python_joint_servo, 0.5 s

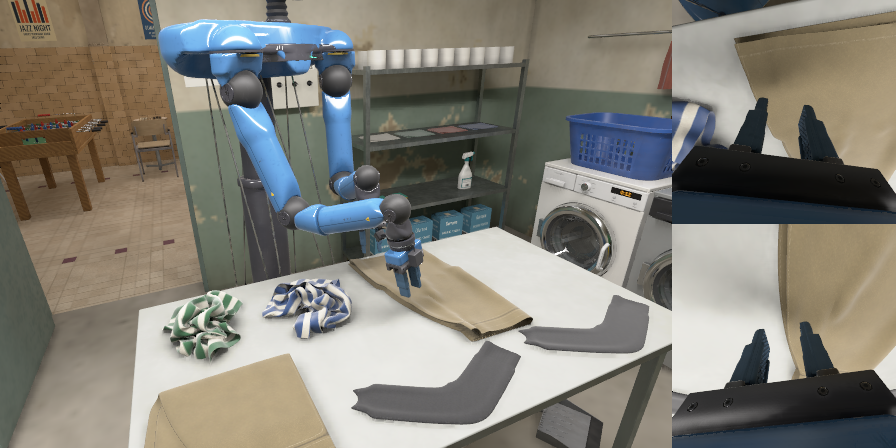R joints -5 19 90 6 -98 15, 579 -152 917, 17 11 -98, 14 98 14, 38. L joints -40 4 112 -2 -110 -11, 380 -24 925, 10 -3 -99, 77 64 6, 38. Torso joints 738. Base. Camera 961 -963 1476, -56 73 -39, 80 60 -3
right.servo_j([-0.083, 0.324, 1.570, 0.101, -1.715, 0.262])
right.gripper.move(0.038)
left.servo_j([-0.698, 0.065, 1.956, -0.044, -1.924, -0.199])
left.gripper.move(0.038)
torso.move(0.738)
base.move(0.000, 0.000, 0.000)

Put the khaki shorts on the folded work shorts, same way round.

right.servo_j([-0.159, 0.328, 1.618, -0.017, -1.857, -0.010])
right.gripper.move(0.045)
left.servo_j([-0.482, 0.151, 1.882, 0.001, -1.929, -0.728])
left.gripper.move(0.044)
